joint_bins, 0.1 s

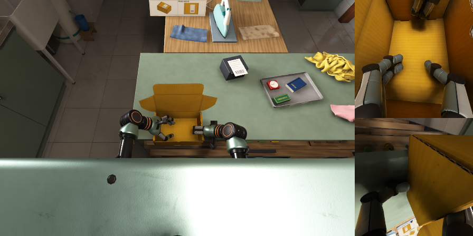R joints -18 -4 100 28 -62 -106, 385 -110 862, 36 46 -81, -17 89 42, 17, tips 0 -17 127, 12 19 130, -12 16 130. L joints -9 -9 90 33 -78 -9, 382 33 873, 11 -65 -75, -99 -2 -13, 44, tips 0 31 145, 12 -30 146, -12 -30 147. Torso joints 890. Base. Head 0 66. Camera 104 1 1629, 41 0 -91, 0 -100 0

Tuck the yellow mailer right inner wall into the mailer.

127 128 133 127 125 130 28 128 128 128 128 128 128 128 128 128 128 128 128 128 128 128 106 128 128 128 128 128 128 128 128 128 128 128 128 128 128 128
